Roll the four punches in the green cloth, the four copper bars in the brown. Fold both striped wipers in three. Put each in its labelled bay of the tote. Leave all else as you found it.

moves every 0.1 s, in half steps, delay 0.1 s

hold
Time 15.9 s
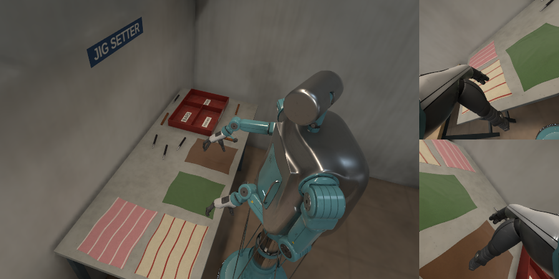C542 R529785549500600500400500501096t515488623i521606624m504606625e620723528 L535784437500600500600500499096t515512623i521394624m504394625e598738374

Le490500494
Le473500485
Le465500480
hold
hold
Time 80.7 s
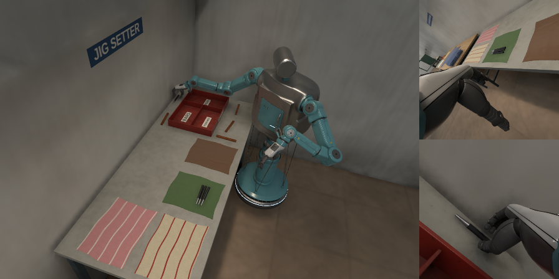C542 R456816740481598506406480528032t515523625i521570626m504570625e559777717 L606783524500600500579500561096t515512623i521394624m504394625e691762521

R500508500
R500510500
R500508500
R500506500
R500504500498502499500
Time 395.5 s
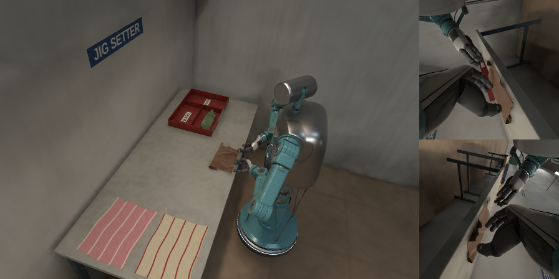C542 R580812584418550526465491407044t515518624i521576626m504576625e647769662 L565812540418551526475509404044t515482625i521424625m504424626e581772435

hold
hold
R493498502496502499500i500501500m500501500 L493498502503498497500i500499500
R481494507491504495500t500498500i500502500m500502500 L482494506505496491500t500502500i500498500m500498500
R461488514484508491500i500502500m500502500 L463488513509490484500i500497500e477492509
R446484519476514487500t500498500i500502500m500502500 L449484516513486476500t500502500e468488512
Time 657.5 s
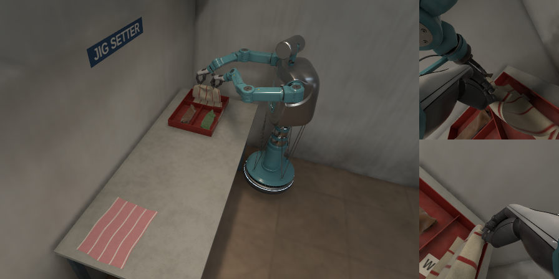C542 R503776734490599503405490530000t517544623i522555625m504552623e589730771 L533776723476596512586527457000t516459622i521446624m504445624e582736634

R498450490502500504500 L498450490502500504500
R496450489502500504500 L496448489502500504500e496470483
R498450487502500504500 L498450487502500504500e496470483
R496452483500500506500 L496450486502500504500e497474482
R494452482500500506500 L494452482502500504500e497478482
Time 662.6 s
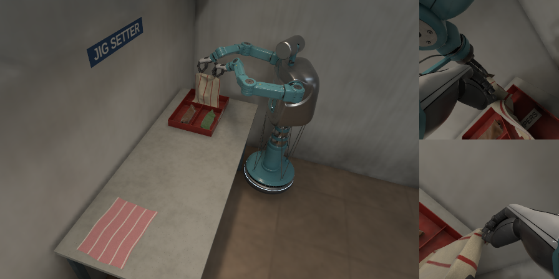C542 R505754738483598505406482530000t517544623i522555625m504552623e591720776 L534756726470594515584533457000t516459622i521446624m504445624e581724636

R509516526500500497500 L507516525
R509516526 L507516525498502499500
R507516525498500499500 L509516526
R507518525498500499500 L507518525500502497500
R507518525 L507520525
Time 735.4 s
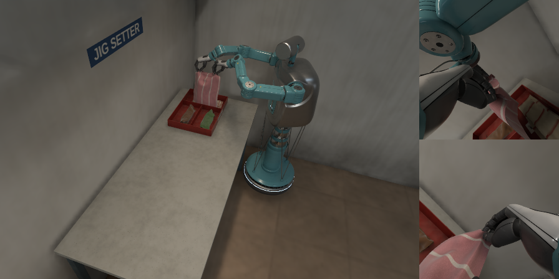C542 R501747727479598504404479518000t515546622i522557625m504556624e587722769 L532744716467593516584537460000t515457622i520444625m504447624e581724628

R509518523500500497500e510502525 L507518525500500497500e503494521
R509516526 L509516526e503482518
R508516528500500497500 L509514526e504476517
R509514529498500496500 L509512526498502499500e506474518
R510514528 L510512528e506474524
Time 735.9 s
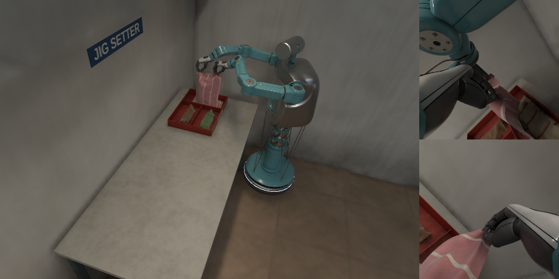C542 R503751734481598504403481518000t515546622i522557625m504556624e590723775 L535749723468594515584535460000t515457622i520444625m504447624e581722633

R508514528500500497500 L509514529e507478522
R508514528500500497500 L508516528500502500500e506490524
R508514528 L507514525
R509516526 L509516526500502497500
R509516526500502497500 L509516526500504497500
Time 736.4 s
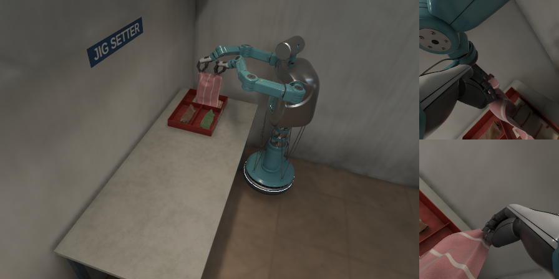C542 R505755740484599503403483518000t515546622i522557625m504556624e593725781 L537752730469594515584534458000t515457622i520444625m504447624e583718639

R509516526 L509516526
R509516526 L507516525500502500500
R509516526 L509516526498502499500
R507516525498502499500 L509516526
R504512520 L507512519500502500500
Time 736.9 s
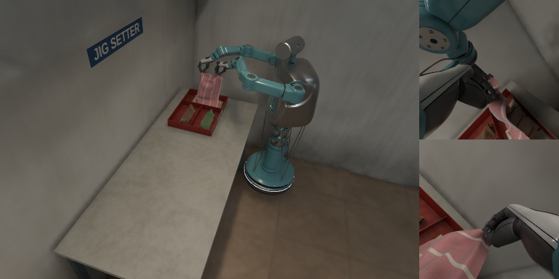C542 R507759748485599503403484519000t515546622i522557625m504556624e596728786 L539756737471594515584533456000t515457622i520444625m504447624e585721646

R504508511 L504508511
L500504506500502500500
hold
L500500500
hold
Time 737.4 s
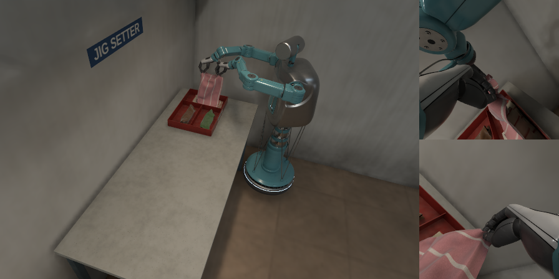C542 R508761750485599503403485520000t515546622i522557625m504556624e598729787 L540759740471595515583532454000t515457622i520444625m504447624e586722649

R500500500
hold
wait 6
R500496497 L500496497
R498492493502500501500 L498490493502500501500
R495484485500498503500 L496482486503500503500
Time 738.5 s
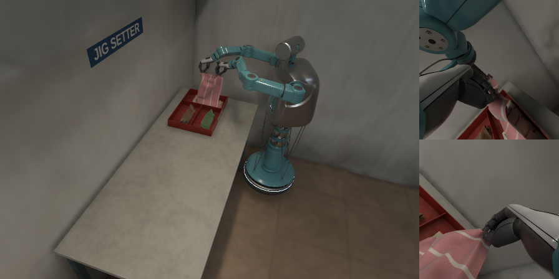C542 R508761750485599503403485520000t515546622i522557625m504556624e598729787 L540758740471595515583533455000t515457622i520444625m504447624e585722648

R494478479502498504500 L494476479503498505500
R493474475502498504500 L493472478503498505500e493480478
R494474473502498504500 L493472475502500504500
R491474474500498503500 L493474475502500504500
R491476474500498503500 L493474475503498505500
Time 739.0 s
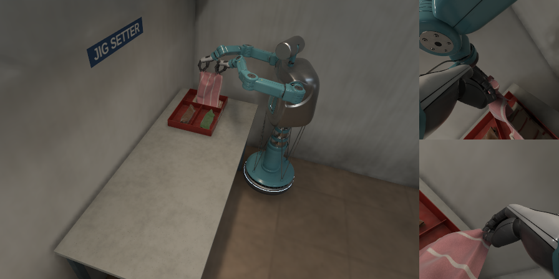C542 R506755745482598504403482518000t515546622i522557625m504556624e595727784 L538751734467593517582537456000t515457622i520444625m504447624e584718643

R491478471500498503500 L493474475503498505500
R491478471500496506500 L493476475502500504500
R491478471 L491476474502500504500
R491480471500496503500 L491478474503498505500
R489480470500496503500 L490478472503498505500
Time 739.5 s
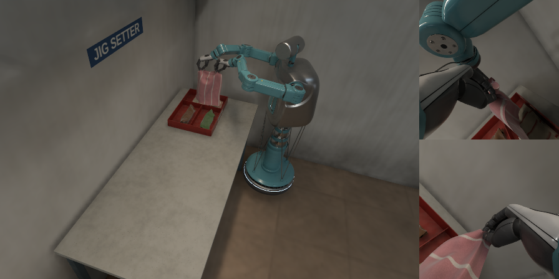C542 R504749737479598504404479515000t515546622i522557625m504556624e592725779 L536745728463591520580542458000t515457622i520444625m504447624e582716635

R489480470500496503500e490484481 L490478472503498505500
R489482470500496503500 L491480474503498505500
R489484470 L491482474503498505500
R488486468500498503500 L490484472502500504500e499490470
R486490467500498503500 L489486470502500504500e499490470
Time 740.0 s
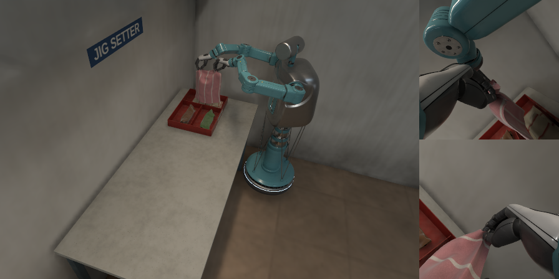C542 R501744729477597503404477513000t515546622i522557625m504556624e589721773 L533740721458588522579547461000t515457622i520444625m504447624e581715628

R486492467500498503500 L488490468
R486496467 L486494467500500503500
R486496464500500503500 L486494467500500503500
R488496465 L488496468
R491498474500500503500 L493498475
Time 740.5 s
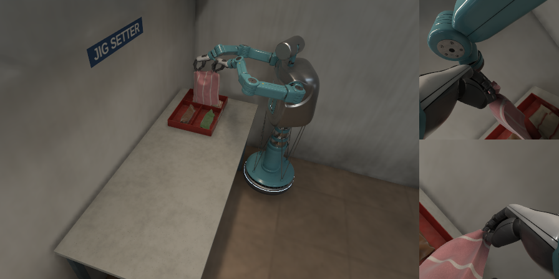C542 R497743720475597503404475512000t515546622i522557625m504556624e586720765 L530737712456587522578550461000t515457622i520444625m504447624e581714620

R495500485 L495500485
hold
hold
hold
hold
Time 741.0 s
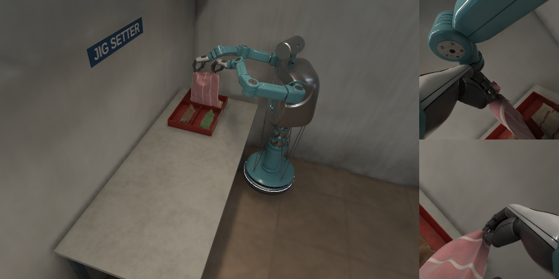C542 R496743717474597503404474512000t515546622i522557625m504556624e585720762 L529737710456587522578550461000t515457622i520444625m504447624e581714617

hold
hold
hold
hold
hold
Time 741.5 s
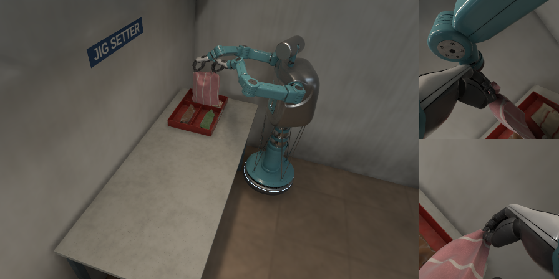C542 R496743717474597503404474511000t515546622i522557625m504556624e585720762 L529737710456587522578550461000t515457622i520444625m504447624e581714617

hold
hold
hold
hold
hold
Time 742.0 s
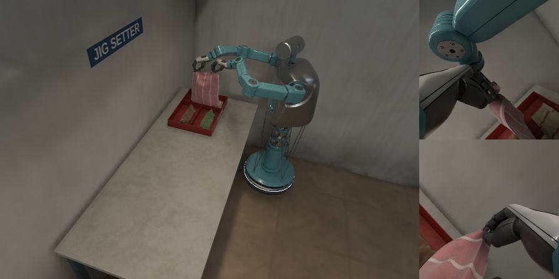C542 R496743717474597503404474512000t515546622i522557625m504556624e585720762 L529737710456587522578550461000t515457622i520444625m504447624e581714617

hold
hold
hold
hold
hold
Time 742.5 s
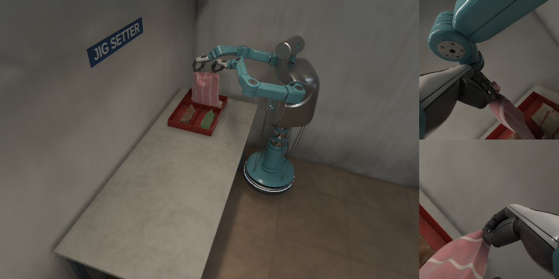C542 R496743717474597503404474512000t515546622i522557625m504556624e585720762 L529737710456587522578550461000t515457622i520444625m504447624e581714617

hold
hold
hold
hold
R500504500 L500502500
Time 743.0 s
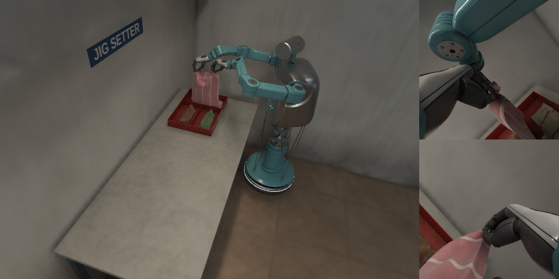C542 R496743717474597503404474512000t515546622i522557625m504556624e585720762 L529737710456587522578550461000t515457622i520444625m504447624e581714617

R499508502501500498500 L502508501
R499516504500500497500 L502518504
R502522507500500497500 L502524510
R502526513 L502526513500500497500
R505526515 L505524515e499502513
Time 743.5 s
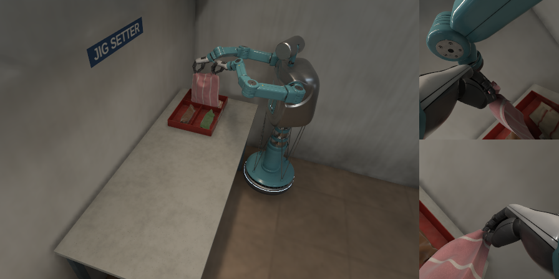C542 R497746718476597503404475511000t515546622i522557625m504556624e585721763 L529741711456587522578549461000t515457622i520444625m504447624e581716617

R507522517 L506522518500500497500e500502516
R507520519 L506518521498500499500
R507520522 L507518522497500497500
R507518525500500497500 L507518522
R507514525 L507516525
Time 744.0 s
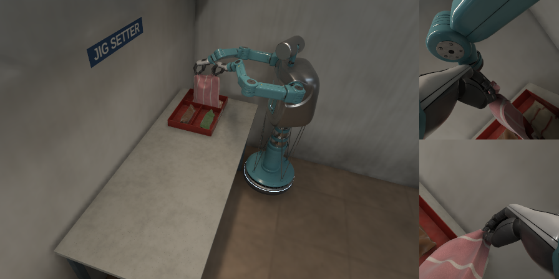C542 R498752723476597503404475511000t515546622i522557625m504556624e587725768 L531746716458588521579547460000t515457622i520444625m504447624e581718622

R507512525 L507514525
R509512523 L507512525500500497500
R507512525500500497500 L507512525
R507514525 L509512526
R507514525500500497500 L507514525
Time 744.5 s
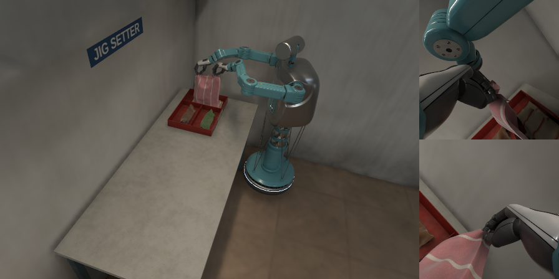C542 R500755730478597503403477511000t515546622i522557625m504556624e589727773 L533750723459589521580546460000t515457622i520444625m504447624e581720629

R507514525e513502522 L509514523498500499500
R507512525e512496523 L509512523498502499500
R509512526498500499500e513504522 L507510525
R507512525500500497500e513508519 L507512525500502500500
R506508518e509504514 L504508520500502500500
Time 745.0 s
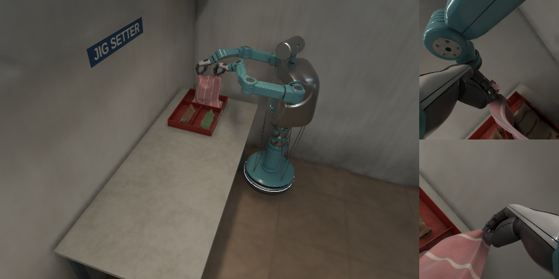C542 R502759737479598503403479511000t515546622i522557625m504556624e592728779 L535753729460589520580545459000t515457622i520444625m504447624e582722635

R504506511 L505508512
R500502506
hold
hold
hold
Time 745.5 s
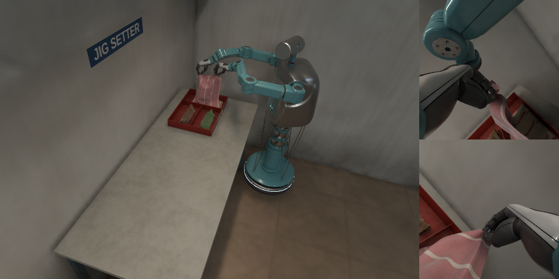C542 R503760739479598503403479511000t515546622i522557625m504556624e593729781 L536754731460589521579545458000t515457622i520444625m504447624e582723637

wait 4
R502500501 L500500503498500499500
R502500507 L502502507
R505500515498502499500 L505502512498502496500
R506502521 L506504518498502496500
R506502521498502499500 L504504520498502496500
R506502521500502497500 L506504518498502496500
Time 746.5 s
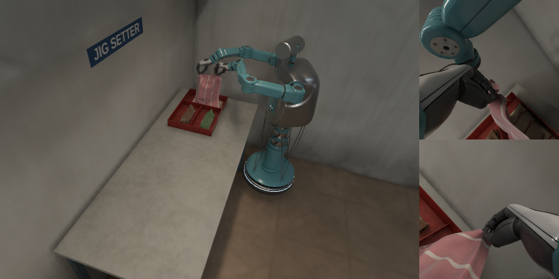C542 R504760741480598503403480512000t515546622i522557625m504556624e594729783 L536755733463591520580542457000t515457622i520444625m504447624e583722640

R507500522 L506504518
R507500522500502497500 L506506518498502499500
R507502522 L506506521498502499500e507494517
R506502524 L504506520500502497500
R504502522498502499500 L506504518
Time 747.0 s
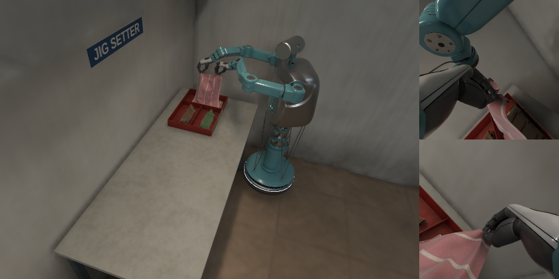C542 R506760747482598502403482514000t515546622i522557625m504556624e597729786 L538756738465592519580540455000t515457622i520444625m504447624e584722645

R506500521 L504504517
R504500517501502498500 L504504514500502500500
R502500510 L502504510
hold
hold
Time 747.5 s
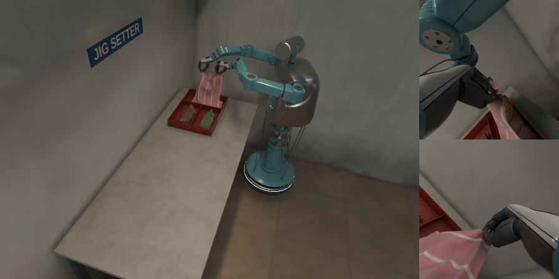C542 R507760752483598503403482515000t515546622i522557625m504556624e598729788 L539757742466592520580539454000t515457622i520444625m504447624e586723648

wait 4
R503500500 L503500500
R504500501500502500500 L504500501498500499500
R507498504499504502500 L507502501
R509498505499506502500 L508502499
R510498506500506500500 L510504501
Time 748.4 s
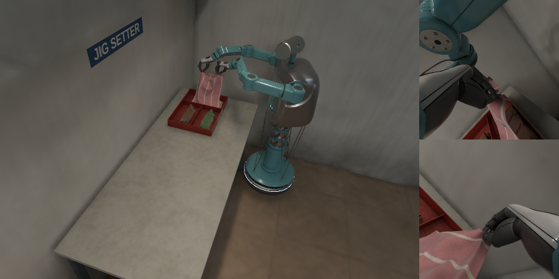C542 R507760752482598503403482516000t515546622i522557625m504556624e599729789 L540758743467592519580538454000t515457622i520444625m504447624e586723649

R510496504500506500500 L508504499498500499500
R510496504502506501500 L510504501
R510496504502506501500 L510504501
R509498502500506500500 L507502501
R506500502 L504502501
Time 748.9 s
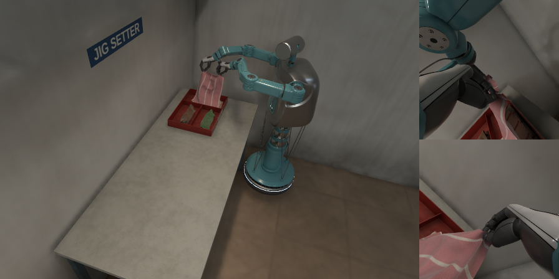C542 R510760753482598504404481522000t515546622i522557625m504556624e600729790 L542759743467593519580538454000t515457622i520444625m504447624e586723649

hold
hold
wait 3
R500502503 L502502501
R502504504 L502504504498500499500
R504510511 L504508511
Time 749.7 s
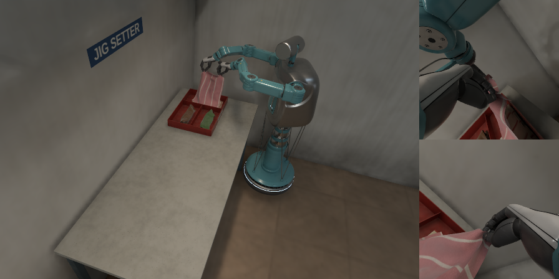C542 R511760754482598504405481523000t515546622i522557625m504556624e600729791 L543759743468593519580537454000t515457622i520444625m504447624e586723649

R505514515 L505512515500502500500
R505518515500498500500e512500513 L505516515500504500500
R504520514 L504518514
R502520513 L505518512498502499500
R502522510498498499500 L504520511498502499500
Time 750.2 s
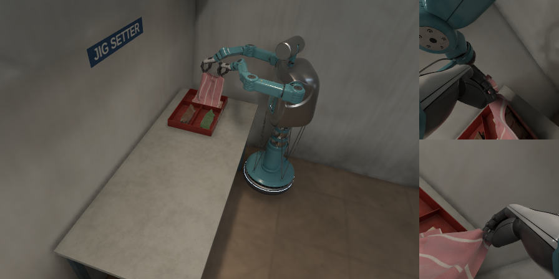C542 R512764757482598504404481523000t515546622i522557625m504556624e603730793 L544763746469593519580537452000t515457622i520444625m504447624e587725652

R502524504 L500522506
R499524502 L499522502
R497522497501500498500 L500522497500500497500
R497522495500500497500 L500522494
R497522492 L495522490498498499500e500520494
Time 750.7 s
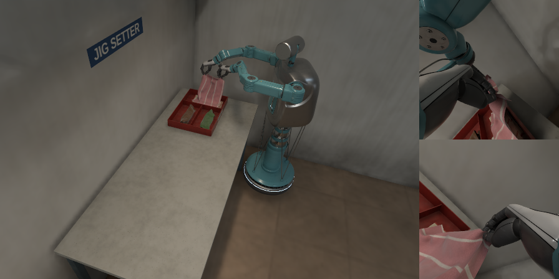C542 R512770758483598504404483522000t515546622i522557625m504556624e604732794 L544769747470594518580535451000t515457622i520444625m504447624e588728653

R496520489 L494520489498498499500e500524494
R496514489 L495516490498498499500
R498510493501500498500 L498510493
hold
R500502500
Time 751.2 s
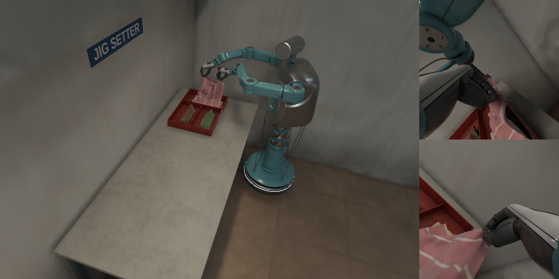C542 R511774756484599504404484522000t515546622i522557625m504556624e602734792 L544773745471594517581534452000t515457622i520444625m504447624e587733652

hold
hold
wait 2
R498494499 L498494499
R498488496 L497488497
R497476492 L495476493502498501500
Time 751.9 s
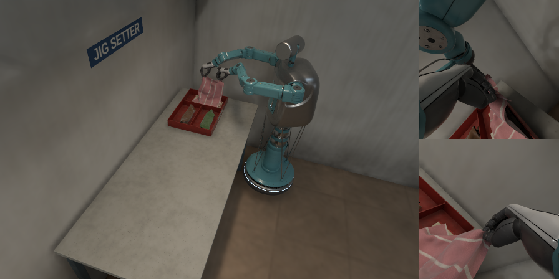C542 R511773756484599504404484522000t515546622i522557625m504556624e602734792 L543772745471594517581534452000t515457622i520444625m504447624e587732652

R496468489499498502500 L495466490
R495462488 L495460488502500501500
R493464486500498503500 L493460486500500503500
R493464483 L492460485502500504500
R492464482502498501500 L492462485503498503500
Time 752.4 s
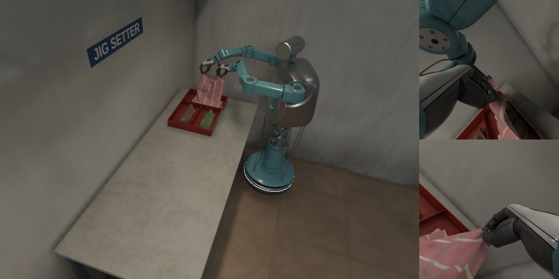C542 R510765752483598503404483521000t515546622i522557625m504556624e600731790 L542763742469593518581536453000t515457622i520444625m504447624e586729649

R491466479502498501500 L492462482503498503500
R491466479500498503500 L490464481e493478481
R493468478500496503500 L491466479502500504500e491476479
R491468479500496503500e489480488 L491464479502498504500e493478478
R490468475 L491466479502498504500e494472482
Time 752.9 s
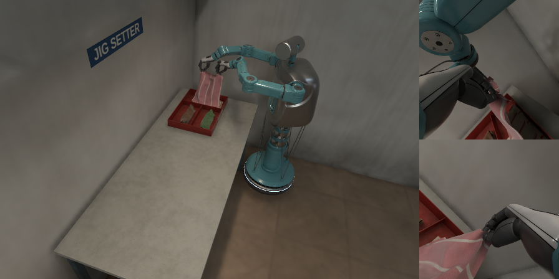C542 R508756747481598503404481518000t515546622i522557625m504556624e597728787 L540753737466592520580539454000t515457622i520444625m504447624e584724644

R488468474500498503500 L488464477502498504500e496466478
R490472472500496503500 L490466475502498504500e497466473
R490472472500496503500 L490468475505498504500
R488474471502496504500 L491470474505498504500
R488476468 L488472471502498504500
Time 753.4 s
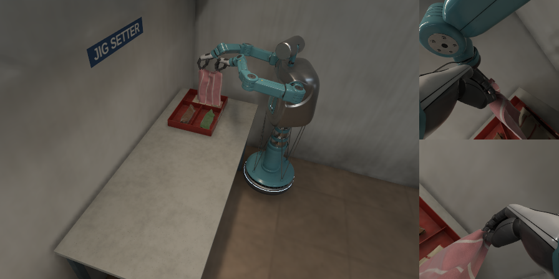C542 R505749741479598503404479516000t515546622i522557625m504556624e594723782 L537745732462590521579543457000t515457622i520444625m504447624e583717638

R486480467499498504500 L488476468502498504500
R486482464499498504500 L488480468502498504500
R486486464500496503500 L488484465502498504500
R485488463500498503500 L486488464502498504500
R486494461500498503500 L485492463502498504500
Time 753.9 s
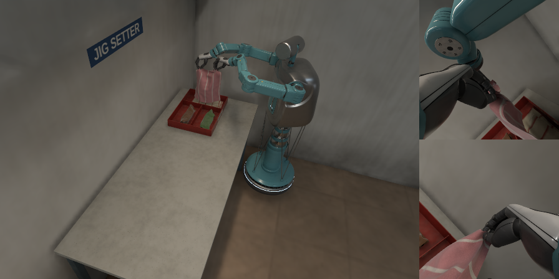C542 R501744731476597503404476513000t515546622i522557625m504556624e590721775 L534739723458588522578547459000t515457622i520444625m504447624e581715630

R484494460500498503500 L485494463e499494462
R486496461 L486494461500498503500
R486496461 L486496461
R486500461 L487502463
R486504461 L487504463
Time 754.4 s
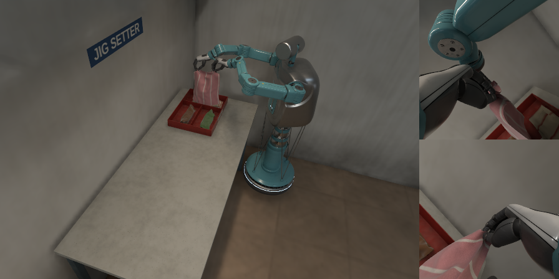C542 R497742721475597503404475512000t515546622i522557625m504556624e586720766 L530737713456587522577550461000t515457622i520444625m504447624e581715621

R486512461 L487510463
R488516465501500498500 L488516465
R491514474 L491516474
R495510485 L493510483
R497506495498500499500
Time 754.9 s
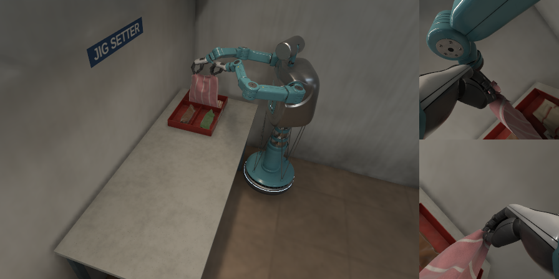C542 R494745712476597503404475512000t515546622i522557625m504556624e583721757 L527740704456587522578550461000t515457622i520444625m504447624e581717612

L500502500
hold
hold
hold
hold
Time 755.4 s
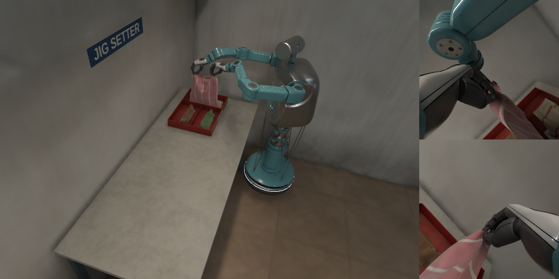C542 R494746712476597503404476512000t515546622i522557625m504556624e583721756 L527741704456587522578550461000t515457622i520444625m504447624e581718612

hold
L500500500502500501500
hold
hold
hold
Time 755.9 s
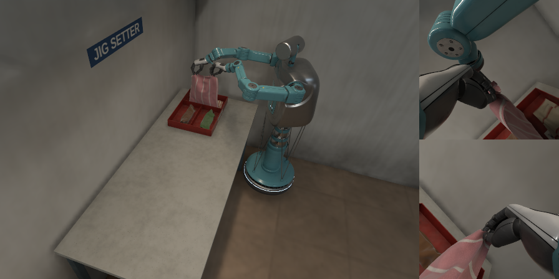C542 R494746712476597503404476512000t515546622i522557625m504556624e583721756 L527741704455586523577550461000t515457622i520444625m504447624e581718611

hold
hold
hold
hold
hold
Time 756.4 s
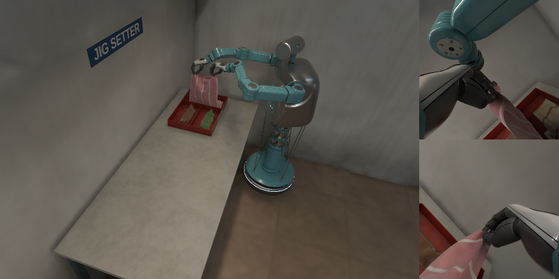C542 R494746712476597503404476512000t515546622i522557625m504556624e583721756 L527741704455586523577550461000t515457622i520444625m504447624e581718611

hold
hold
R500504500 L500504500
R502508501 L500508500
R502518501 L500516503500500497500
R503524503501498498500 L502522504
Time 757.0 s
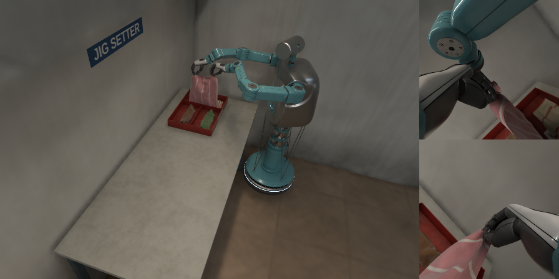C542 R494747712476597503404476512000t515546622i522557625m504556624e583721756 L527742704455587523577550461000t515457622i520444625m504447624e581719611

R503526508e502506513 L503526508
R504524511 L505526512
R506520518498500499500 L506522518
R506520521 L506518521
R507516522 L507516522
